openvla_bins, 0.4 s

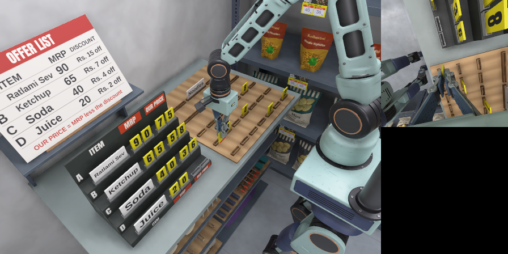R 112 17 974, 11 70 71, -76 -40 51, 4. Base. Camera 847, -10 -70 -70

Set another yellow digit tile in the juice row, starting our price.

73 174 103 128 128 128 0 128 128 128
